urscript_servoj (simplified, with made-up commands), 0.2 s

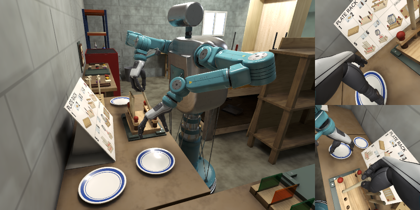R joints 111 -4 -92 90 85 -70 69, 397 158 234, -28 1 -96, 82 52 -23, 3, tips 15 38 124, 24 55 125, 6 57 125. L joints 34 95 -48 134 44 -48 61, 401 369 106, 0 0 -100, -100 0 0, 96, tips 15 12 123, 21 -106 124, 4 -106 125. Torso joints 286. Base. Camera 605 1008 516, -30 -87 -39, -95 32 1
right: servoj([1.9414, -0.0694, -1.6048, 1.5718, 1.4836, -1.2136, 1.2032])
right: rq_move(248)
right: set_thumb([0.015, 0.038, 0.124])
right: set_index([0.024, 0.055, 0.125])
right: set_middle([0.006, 0.057, 0.125])
left: servoj([0.5973, 1.6520, -0.8378, 2.3388, 0.7656, -0.8391, 1.0637])
left: rq_move(0)
left: set_thumb([0.015, 0.012, 0.123])
left: set_index([0.021, -0.106, 0.124])
left: set_middle([0.004, -0.106, 0.125])
set_torso([0.286])
set_base([0.000, 0.000, 0.0000])

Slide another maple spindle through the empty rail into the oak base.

right: servoj([1.9669, -0.0732, -1.6173, 1.6275, 1.4360, -1.2143, 1.2669])
right: rq_move(255)
right: set_thumb([0.015, 0.047, 0.121])
right: set_index([0.023, 0.051, 0.124])
right: set_middle([0.006, 0.051, 0.122])
left: servoj([0.5969, 1.6543, -0.8388, 2.3401, 0.7645, -0.8369, 1.0657])
